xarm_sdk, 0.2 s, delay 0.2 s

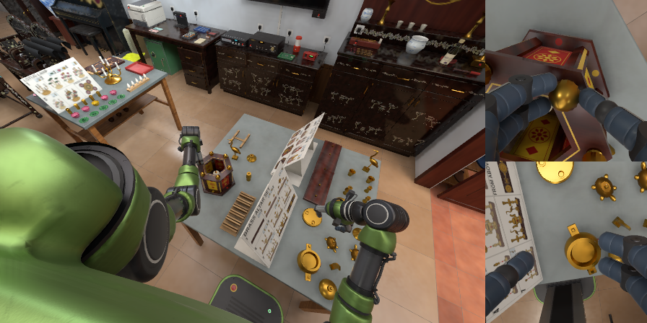R 463 -126 1147, 17 -2 -99, -9 -100 1, 53, tips 0 -36 145, 12 35 146, -12 34 146. L 551 551 984, -12 -14 -98, 65 74 -18, 20, tips 0 19 145, 12 -16 146, -12 -20 146. Base. Head 28 53. Camera 99 37 1820, 53 28 -80, 47 -88 0
right.set_servo_cartesian([463.2, -126.3, 1146.5, 179.7, -9.8, -5.2])
right.set_gripper_position(357)
right.move_thumb(0.0, -35.6, 145.2)
right.move_index(11.5, 34.6, 146.5)
right.move_middle(-11.5, 34.4, 146.3)
left.set_servo_cartesian([551.3, 550.8, 984.4, -169.5, 0.3, 138.6])
left.set_gripper_position(133)
left.move_thumb(0.0, 18.9, 145.4)
left.move_index(11.5, -16.0, 145.7)
left.move_middle(-11.5, -19.8, 146.5)
base.move(0.0, 0.0, 0.0)
head.move(28.0, 52.7)

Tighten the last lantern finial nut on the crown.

right.set_servo_cartesian([463.4, -126.6, 1146.4, 179.7, -9.8, -5.2])
right.set_gripper_position(360)
right.move_index(11.5, 34.9, 146.5)
right.move_middle(-11.5, 34.7, 146.3)
left.set_servo_cartesian([551.3, 549.3, 984.3, -169.4, 0.1, 185.2])
left.set_gripper_position(208)
left.move_thumb(0.0, 24.7, 145.3)
left.move_index(11.5, -23.2, 146.8)
left.move_middle(-11.5, -23.8, 146.5)
base.move(0.2, 0.2, 0.0)
head.move(27.9, 52.6)
